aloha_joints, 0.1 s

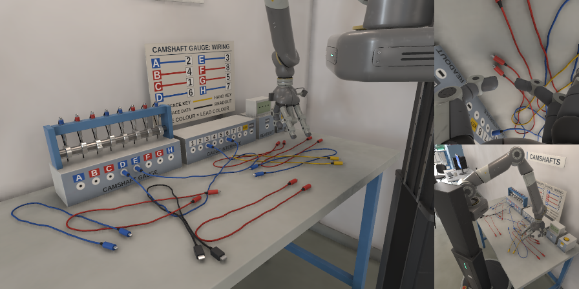R joints 42 60 -27 106 48 33 120, 272 -454 921, 0 0 -100, -54 84 0, 28, tips 0 -27 158, 30 125 157, 0 24 160, -30 124 157. Torso joints 986. Base. Camera 230 698 1255, 25 -91 -33, -97 -25 -4
[0.733, 1.050, -0.475, 1.855, 0.835, 0.575, 2.092, 0.18, 0.000, -0.027, 0.158, 0.030, 0.125, 0.157, 0.000, 0.024, 0.160, -0.030, 0.124, 0.157, 0.986, 0.000, 0.000, 0.000]

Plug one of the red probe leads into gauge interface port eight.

[0.738, 1.046, -0.469, 1.860, 0.842, 0.564, 2.084, 0.18, 0.000, -0.027, 0.158, 0.030, 0.125, 0.157, 0.000, 0.024, 0.160, -0.030, 0.125, 0.157, 0.986, 0.000, 0.000, 0.000]
